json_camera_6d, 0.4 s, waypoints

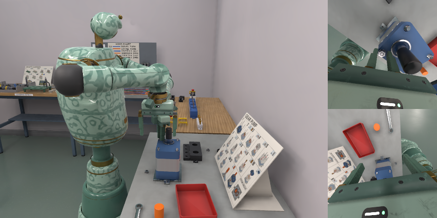R -22 87 866, 0 96 28, -100 -2 7, 110. L -14 138 1151, -1 96 28, 41 26 -87, 26. Base. Camera 621, 0 -96 -28
{"right": {"position": [-0.022, 0.087, 0.866], "rotation": [-0.068, 0.281, -0.957, -0.998, -0.017, 0.066], "gripper": 0.110}, "left": {"position": [-0.014, 0.138, 1.151], "rotation": [0.911, -0.107, 0.398, 0.412, 0.264, -0.872], "gripper": 0.026}, "base": [0.000, 0.000, 0.000]}

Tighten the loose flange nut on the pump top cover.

{"right": {"position": [-0.022, 0.087, 0.866], "rotation": [-0.068, 0.281, -0.957, -0.998, -0.017, 0.066], "gripper": 0.110}, "left": {"position": [-0.015, 0.138, 1.152], "rotation": [0.905, -0.111, 0.411, 0.425, 0.262, -0.866], "gripper": 0.000}, "base": [0.000, 0.000, 0.000]}
